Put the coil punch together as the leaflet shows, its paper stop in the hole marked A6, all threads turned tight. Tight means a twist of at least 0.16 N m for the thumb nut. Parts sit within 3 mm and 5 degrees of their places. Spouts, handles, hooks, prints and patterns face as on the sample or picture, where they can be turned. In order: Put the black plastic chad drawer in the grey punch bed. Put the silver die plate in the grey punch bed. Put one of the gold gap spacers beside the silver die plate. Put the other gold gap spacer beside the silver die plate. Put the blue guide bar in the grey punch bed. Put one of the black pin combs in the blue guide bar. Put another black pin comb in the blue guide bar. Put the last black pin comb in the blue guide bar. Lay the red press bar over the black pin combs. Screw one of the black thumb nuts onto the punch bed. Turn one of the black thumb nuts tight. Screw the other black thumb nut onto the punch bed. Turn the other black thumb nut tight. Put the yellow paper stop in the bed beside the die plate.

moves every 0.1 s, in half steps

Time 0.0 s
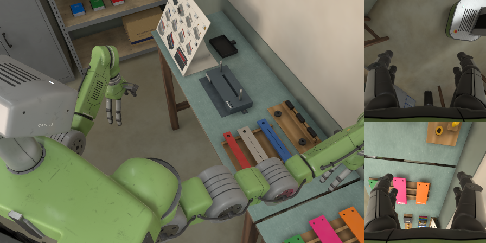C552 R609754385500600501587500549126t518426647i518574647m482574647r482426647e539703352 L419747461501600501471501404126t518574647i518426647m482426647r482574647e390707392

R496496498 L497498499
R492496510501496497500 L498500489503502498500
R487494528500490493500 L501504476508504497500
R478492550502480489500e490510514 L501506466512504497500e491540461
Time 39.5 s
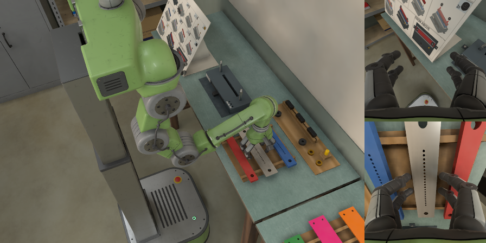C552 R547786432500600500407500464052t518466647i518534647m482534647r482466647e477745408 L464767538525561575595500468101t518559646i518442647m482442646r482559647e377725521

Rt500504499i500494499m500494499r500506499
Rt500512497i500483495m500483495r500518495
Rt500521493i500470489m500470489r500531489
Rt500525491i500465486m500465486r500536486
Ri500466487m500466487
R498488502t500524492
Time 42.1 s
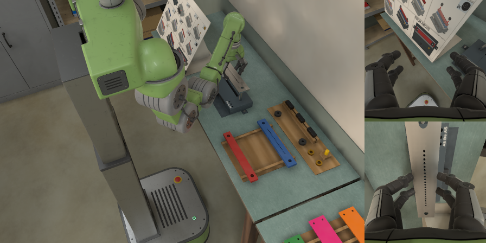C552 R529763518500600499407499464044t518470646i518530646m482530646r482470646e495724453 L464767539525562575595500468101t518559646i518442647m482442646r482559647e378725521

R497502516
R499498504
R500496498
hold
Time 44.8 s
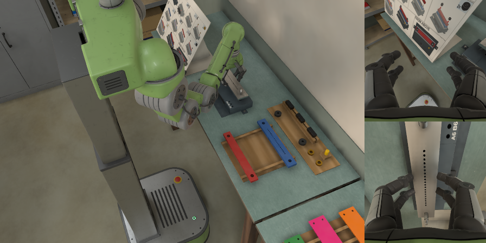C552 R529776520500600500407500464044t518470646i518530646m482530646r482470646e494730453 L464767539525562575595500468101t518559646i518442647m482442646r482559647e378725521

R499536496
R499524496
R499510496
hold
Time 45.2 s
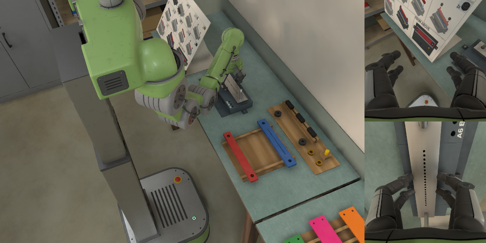C552 R529781519500600500407500464044t518470646i518530646m482530646r482470646e494732452 L464767539525562575595500468101t518559646i518442647m482442646r482559647e378725521

hold
Rt500517495i500475492m500474492r500526491
Rt500511497i500482495m500482495r500519494
Rt500508498i500487497m500487497r500514496
Rt500505499i500491498m500491498r500510497
Rt500504499i500494499m500494499r500508498
Rt500503500i500496500m500496500r500506499
Rt500502500i500498500m500498500r500504499
Rt500501500i500499500m500498500
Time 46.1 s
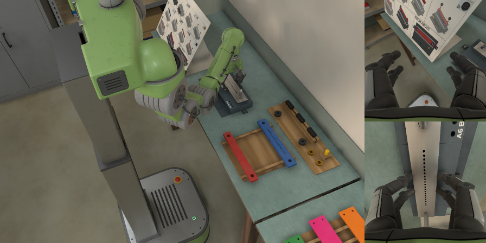C552 R529781519500600500407500464047t518468646i518531647m482531647r482469646e494732452 L464767539525562575595500468101t518559646i518442647m482442646r482559647e378725521

R499500496m500498500r500503500
Rt500495502i500505502m500504502r500496502
R498500498t500483503i500519503m500519503r500487503
Rt500469502i500529502m500529502r500469502
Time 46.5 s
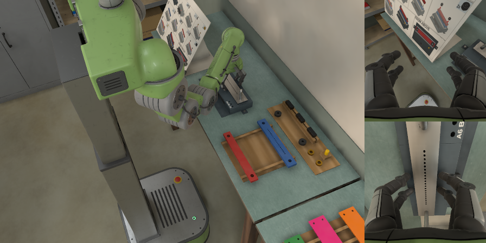C552 R529780519500600500407500464067t518457649i518540649m482540649r482461649e494732452 L464767539525562575595500468101t518559646i518442647m482442646r482559647e378725521

Rt500465499i500538499m500538499r500466500
Rt500476497i500528497m500528497r500475498
Rm500517497r500484497
Rt500496499i500505498m500507498
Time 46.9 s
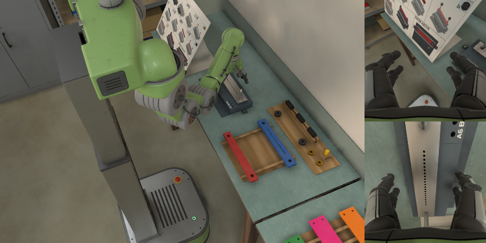C552 R529781519500600500407500464126t518428647i518572647m482572648r482431648e494732452 L464767539525562575595500468101t518559646i518442647m482442646r482559647e378725521

Rt500498499m500503499
Rt500501500i500499500m500498500r500500499
R506486489500496498500t500513500i500493500m500492500r500507500
R516472477499492496500i500488500m500488500r500511500
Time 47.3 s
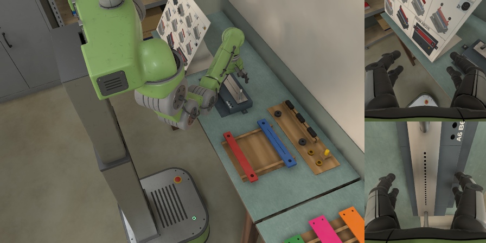C552 R530780519500600500407500463125t518430647i518571647m482571647r482429647e494732452 L464767539525562575595500468101t518559646i518442647m482442646r482559647e378725521

R533468453495482493500t500510499i500489499m500489499r500511499
R549474430492474488500t500506499i500490499m500490499r500511499
R560484415490468486500t500505500i500489500m500489500r500511500
R565490410490466486500t500505500i500488500m500488500r500512500
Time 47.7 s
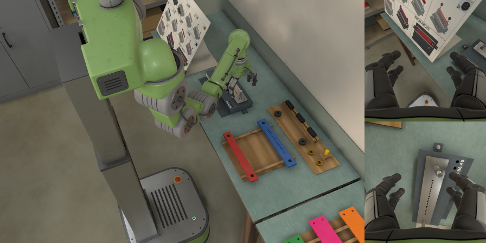C552 R539775506508600496415505448098t518443647i518556646m482557647r482443646e495733445 L464767539525562575595500468101t518559646i518442647m482442646r482559647e378725521

R567492409490464486500t500505500i500487500m500488500r500513500
R567496409489464484500t500506500i500488495m500488496r500512496
R567498409489466484500t500507500i500488490m500488491r500512490
R565500408489466484500t500508500i500487485m500487485r500513485
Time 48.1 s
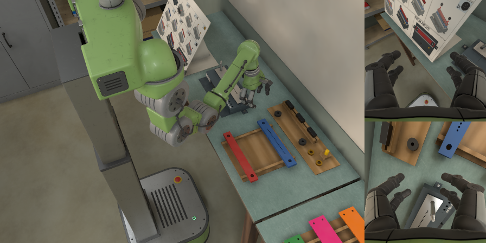C552 R555774485521598493434509426071t518451647i518538640m482538641r482462640e494736435 L464767539525562575595500468101t518559646i518442647m482442646r482559647e377725521

R565500408491466484500t500509497i500489489m500489488r500511488
R565502410491466484500t500509492i500489493m500490492r500511493
R565502410489466484500t500509489i500491498m500490498r500509498
R565504408489466484500t500512487i500494499m500494499r500506499
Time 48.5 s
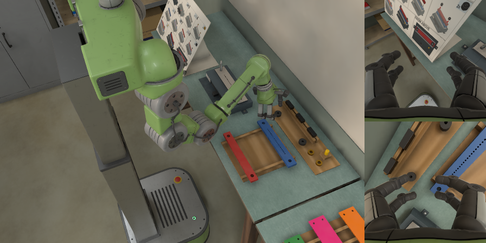C552 R570774467533594493456509411046t518463637i518525631m482525631r482475631e493739426 L464767539525562575595500468101t518559646i518442647m482442646r482559647e377725521

R565504408491466484500t500511491i500496500m500496500r500504500
R565504410491466484500t500509495m500498500
R565504410491464484500t500506499i500499500
R565506408489464484500t500505500
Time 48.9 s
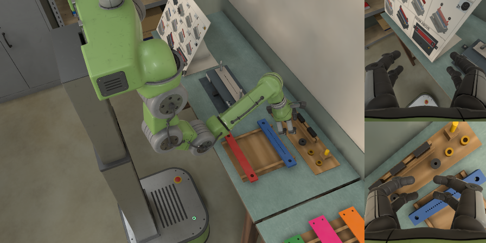C552 R582775451543590497477507403033t518474631i518522631m482523631r482477631e491742417 L464767538525562575595500468101t518559646i518442647m482442646r482559647e377725521

R565506410491466484500
R562506414491468484500
R551504430492474486500
R538504448494482491500
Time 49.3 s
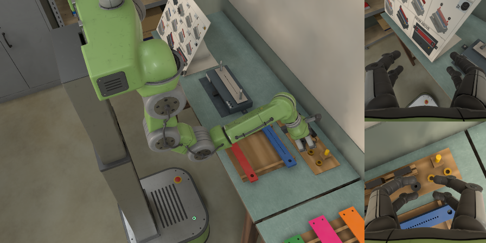C552 R596777432552585502502501400030t518477631i518522631m482523631r482477631e491743412 L464767538525561575595500468101t518559646i518442647m482442646r482559647e377725521

R522502467497488493500
R511502482499494496500
hold
hold
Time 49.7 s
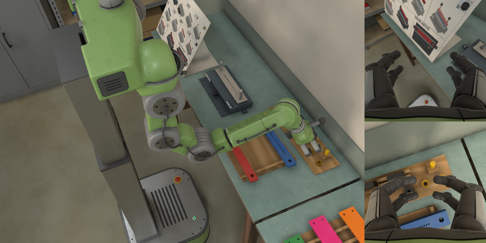C552 R599777429554584504506500400030t518477631i518522631m482523631r482477631e492744411 L464767538525561575595500468101t518559646i518442647m482442646r482559647e377725521

R498498500500500500500
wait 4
R498500500
R498500502
hold
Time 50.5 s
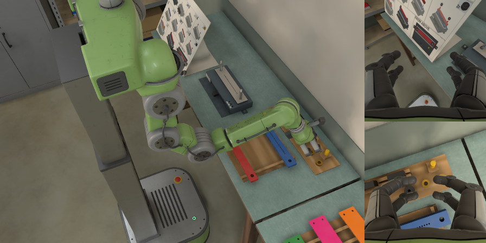C552 R598777429554584504506500400030t518477631i518522631m482523631r482477631e492744411 L464767538525561575595500468101t518559646i518442647m482442646r482559647e377725521

R500500500
hold
hold
R498502498499500508500
R498506498499500516500
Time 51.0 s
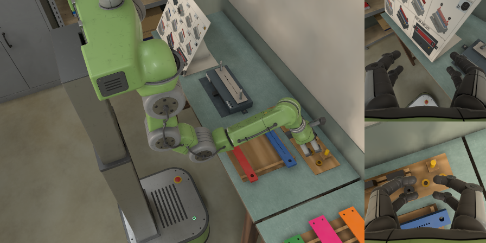C552 R598778429551586503506500400030t518477631i518522631m482523631r482477631e493743411 L464767538525561575595500468101t518559646i518442647m482442646r482559647e377725521

R498510498500500524500
R496514499499500530500
R496516499498500536500
R498516500497500538500
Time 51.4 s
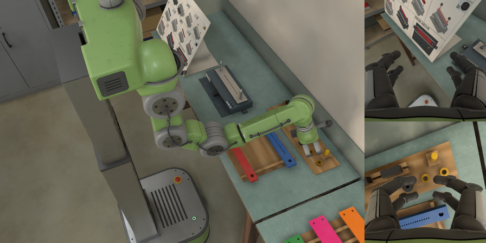C552 R597781429531595502506500400030t518477631i518522631m482523631r482477631e503739412 L464767538525561575595500468101t518559646i518442647m482442646r482559647e377725521

R498516498497500538500
R496516497498500536500
R496516497498500536500
R496518497498500536500
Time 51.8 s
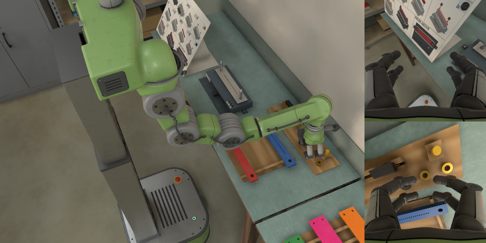C552 R596785429504600500506500400030t518477631i518522631m482523631r482477631e516731414 L464767538525561575595500468101t518559646i518442647m482442646r482559647e377725521

R496520497498500534500
R496522499499500530500
R496524499499500518500
R496526499501500508500
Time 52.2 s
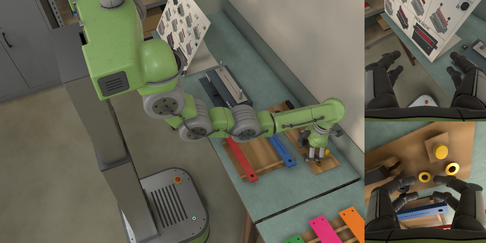C552 R595791429486599499506500400030t518477631i518522631m482523631r482477631e528723416 L465767538525562575595500468101t518559646i518442647m482442646r482559647e377725521

R496520499
hold
R498502498
hold
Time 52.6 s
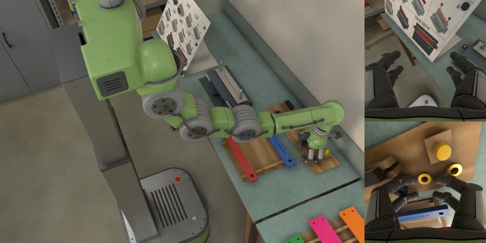C552 R595792429486599500507501400030t518477631i518522631m482523631r482478630e529723416 L464767538525561575595500468101t518559646i518442647m482442646r482559647e377725521

Ri500499500m500499500r500501500
Rt500506500i500493500m500493500r500506500
R498502500t500511500i500490500m500490500r500510500
R498504498t500502499i500496499m500496499r500504499
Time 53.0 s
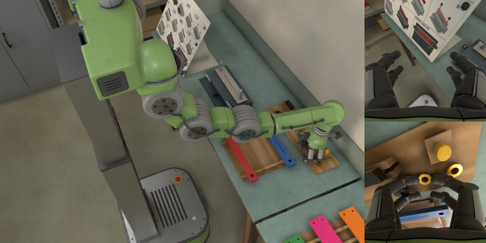C552 R595792429486599500507501400020t518482631i518518631m482517631r482482630e528723416 L464767538525561575595500468101t518559646i518442647m482442646r482559647e377725521

Rt500502498i500494497m500494497r500506497
Rt500504496i500490494m500493495r500506496
Ri500492496r500505497
R498500500t500507498i500490497m500494498r500506498
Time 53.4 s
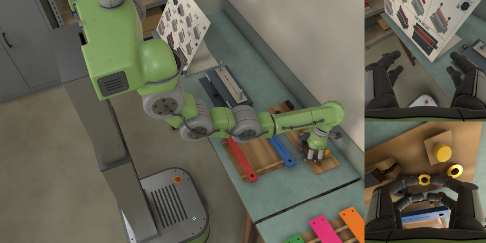C552 R595793429486599499506500400018t518483629i518516629m482509626r482490627e528723416 L464767538525562575595500468101t518559646i518442647m482442646r482559647e377725521

Rt500507498i500490497m500496499r500505499
hold
Ri500489496
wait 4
R498492500
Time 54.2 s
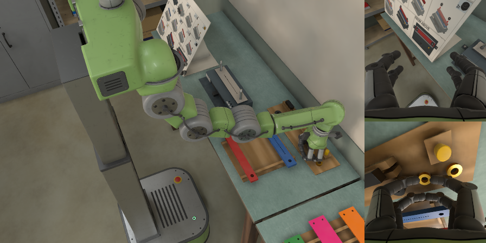C552 R595792429486599499506500400017t518483630i518516630m482507626r482493626e528723416 L464767538525561575595500468101t518559646i518442647m482442646r482559647e377725521

R496480501
R490460510t500505498i500491496m500501501r500499501
R478442522t500503498i500494497m500504502r500496502
R460434542m500503502
